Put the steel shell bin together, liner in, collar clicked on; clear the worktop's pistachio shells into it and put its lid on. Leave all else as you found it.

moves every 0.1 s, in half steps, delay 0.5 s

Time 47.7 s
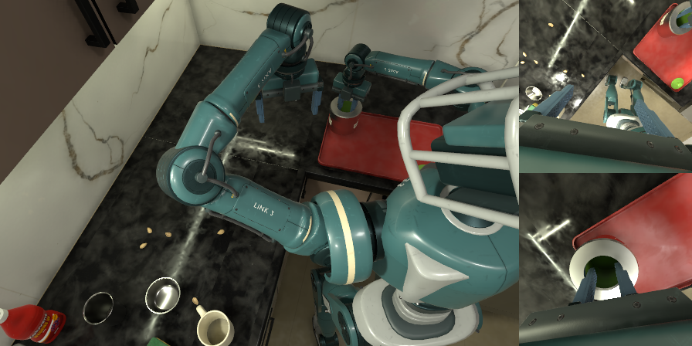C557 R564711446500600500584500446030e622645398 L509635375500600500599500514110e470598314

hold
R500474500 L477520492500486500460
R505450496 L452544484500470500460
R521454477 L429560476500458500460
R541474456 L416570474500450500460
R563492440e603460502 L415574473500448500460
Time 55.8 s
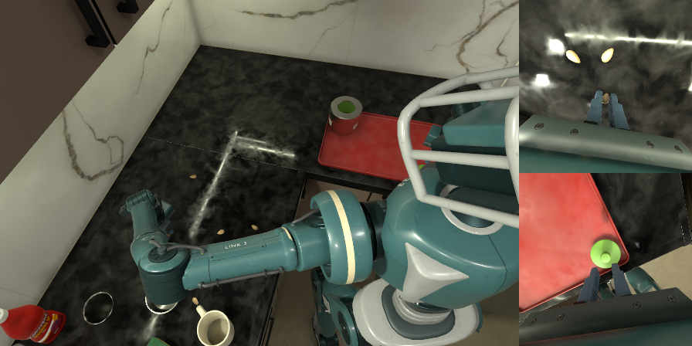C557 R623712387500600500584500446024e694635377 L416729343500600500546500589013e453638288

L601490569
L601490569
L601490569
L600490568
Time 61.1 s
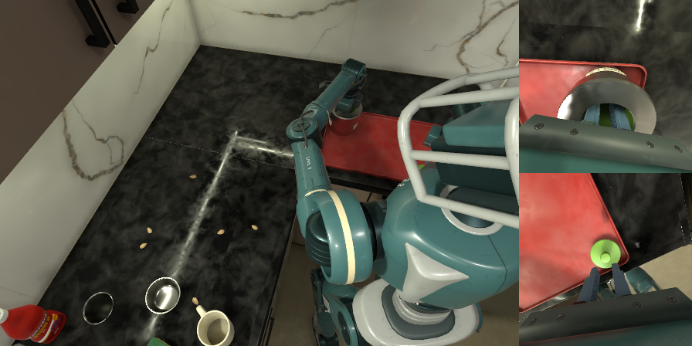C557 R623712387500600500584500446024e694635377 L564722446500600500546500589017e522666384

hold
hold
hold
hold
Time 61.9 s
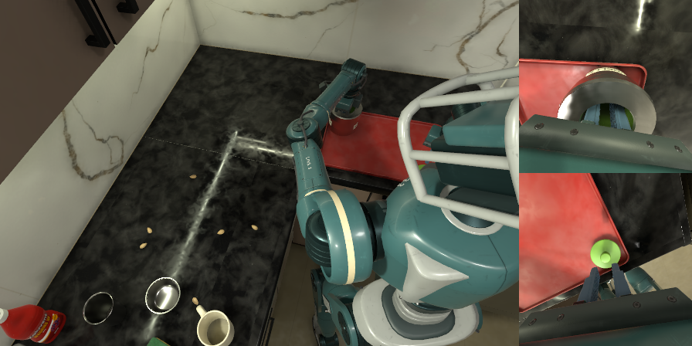C557 R623712387500600500584500446024e694635377 L564722446500600500546500589017e522666384

L496422498
L478440491499498502500
L453462482499494502500
L422486472498492499500e418514484
L400504463498492499500e398528471
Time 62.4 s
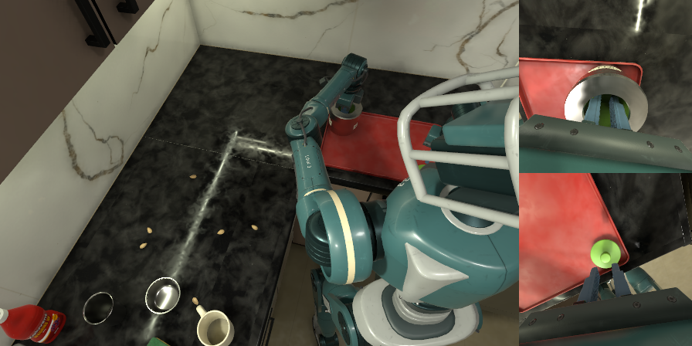C557 R623712387500600500584500446024e694635377 L564715446501600500546500589017e521663384

L388516459500490500500
L386518458500488500500
L386520458498490499500
L386522458498490499500
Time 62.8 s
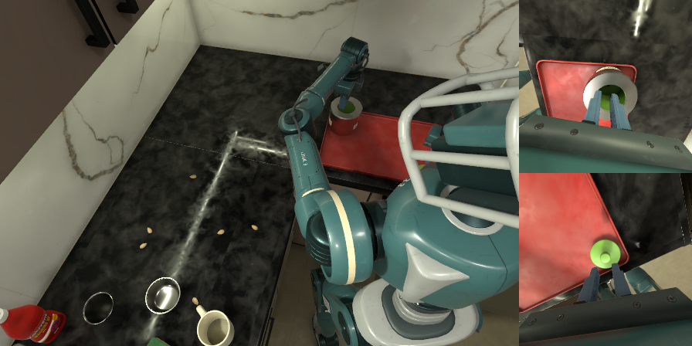C557 R623712387500600500584500446024e694635377 L559702444500600500544500590017e515658384

L386520458499490502500
L388520459499490502500
L388520459500490500500
L386520458500490500500
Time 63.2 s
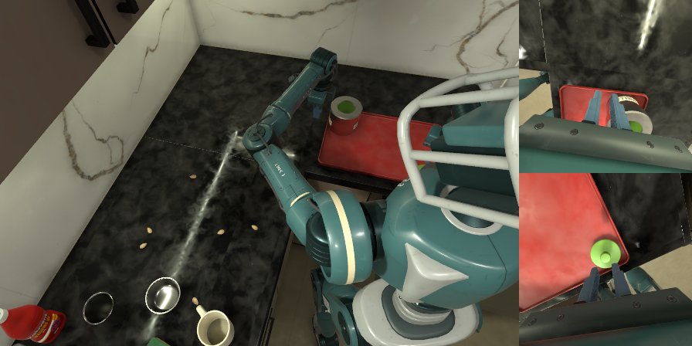C557 R623712387500600499584500446024e694635377 L535704436500600501537499593017e491663376

L386520458498490499500
L388518459498490499500
L385520460499490502500
L385520460499490502500
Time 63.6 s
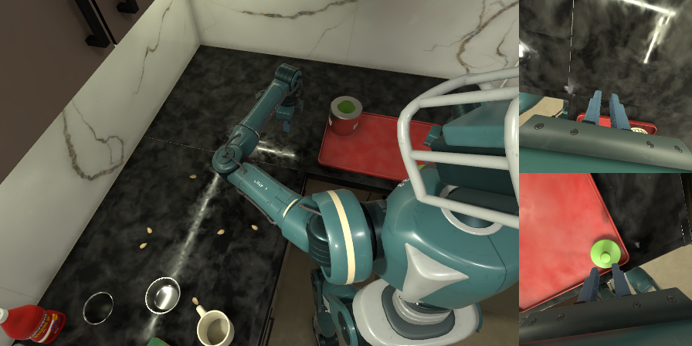C557 R623712387500600500584500446024e695635377 L510709426500600500530500595017e473665361

L385520460500490500500
L386520458500490500500
L385518460502488501500
L387518461501488503500
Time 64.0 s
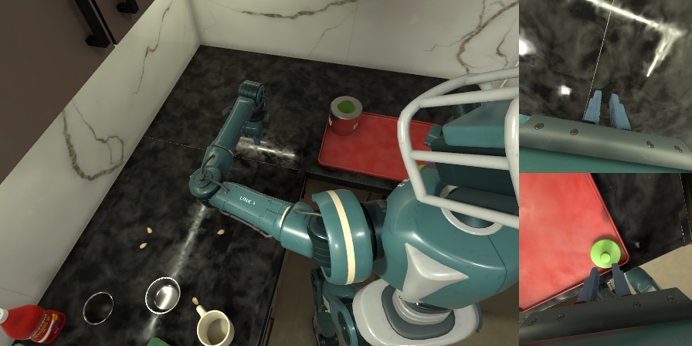C557 R623712387500600500584500446024e694635377 L484713417501600500522500597017e461665346

L390518460499490502500
L395518463500492500500
L417514470500492500500
L443510479
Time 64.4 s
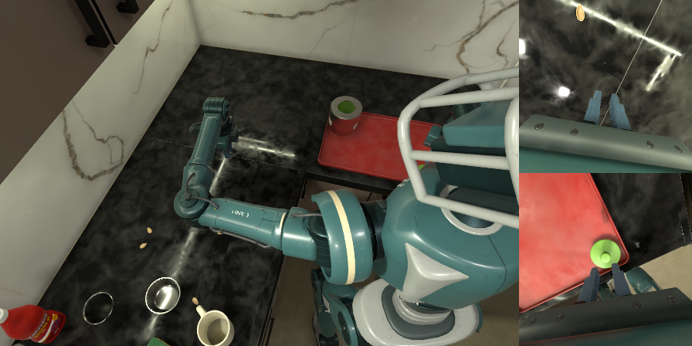C557 R623712387500600500584500446024e694635377 L459718408501600500515500599017e455664332

L471506491499498502500
L492502498
hold
hold
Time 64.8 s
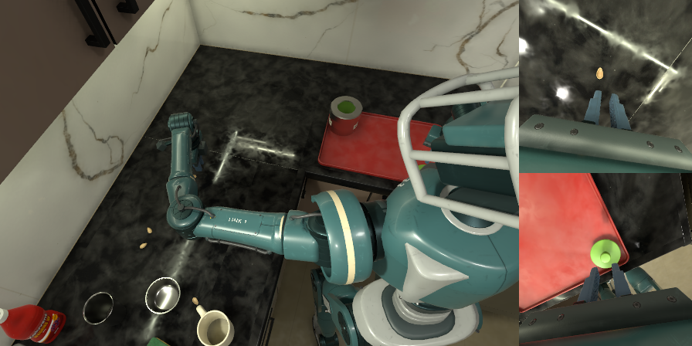C557 R623712387500600500584500446024e694635377 L434722399501600500507500600017e452662326

L510524498500486500507
L520546497500476500500
L514544499500482500500
L504528500
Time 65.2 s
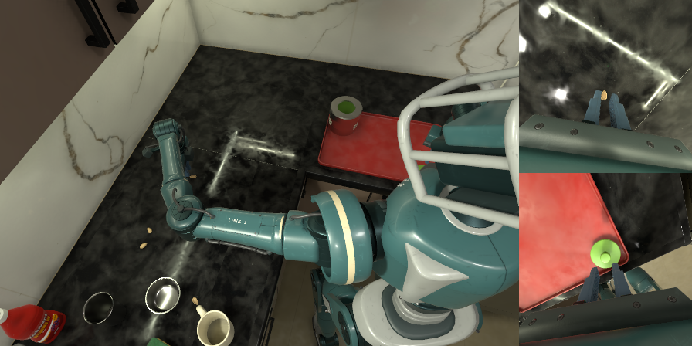C557 R623712387500600500584500446024e694635377 L427723396500600500505500600017e452663325

L500514500
hold
hold
L500500500500500500497
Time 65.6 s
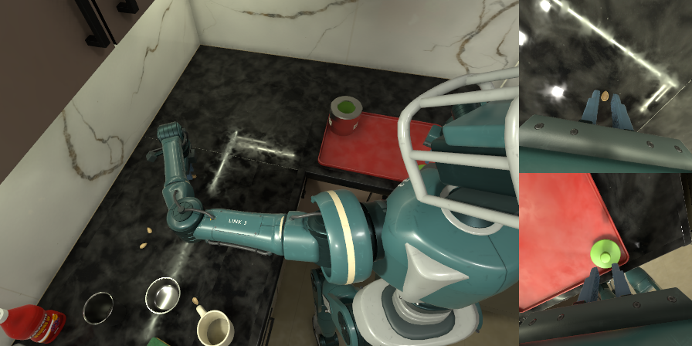C557 R623712387500600500584500446024e694635377 L429728395500600499495501600024e452664325

hold
L500498500500502500497
hold
L500500500502500501497
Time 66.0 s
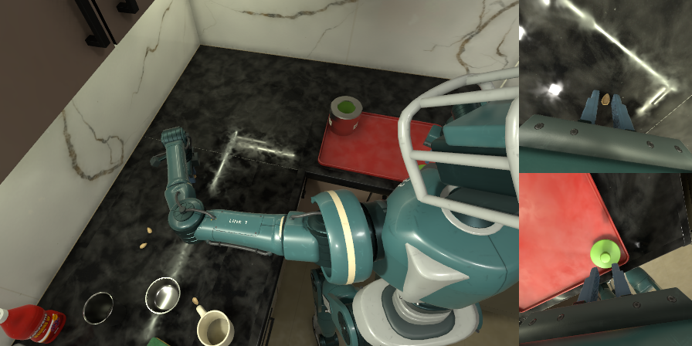C557 R623712387500600500584500446024e694635377 L429732395500600500492500600024e453665325

hold
L500500500501500498497
hold
L500500500500500500497
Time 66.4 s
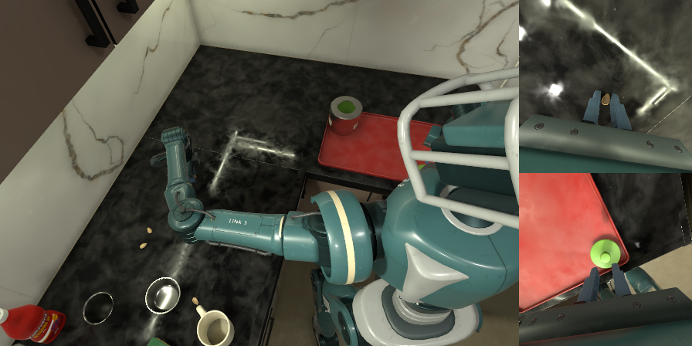C557 R623712387500600500584500446024e694635377 L429732395500600499493501600019e453665325

hold
L500500500
L502494501500500500496
L505468503500500500509
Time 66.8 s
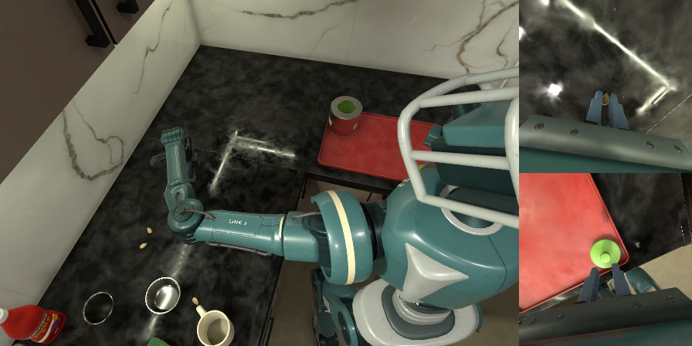C557 R623712387500600500584500446024e694635377 L429732395500600500493500600013e453665324

L515440506
L548432516
L582440529498500499500
L604458539
